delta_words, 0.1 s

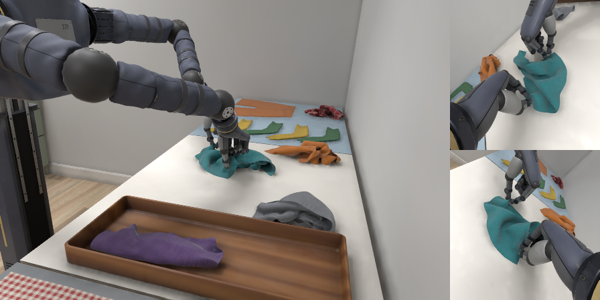R 23 365 895, 1 100 2, 40 -2 92, 0, tips 15 36 124, 17 53 126, 6 43 74, -10 40 66, -21 39 59. L -21 358 1037, -3 100 -8, -90 1 44, 0, tips 16 -40 123, 17 -55 124, 7 -45 63, -10 -43 56, -22 -42 51. Base. Camera 401, 1 34 94, 100 -4 0

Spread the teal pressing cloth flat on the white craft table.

R right 1 down 1 away 4 ccw 1 open 6t500498500i499508500r500500500l500500500 L right 0t501488496i502513495m500500500r500500500l500500500 B500500500
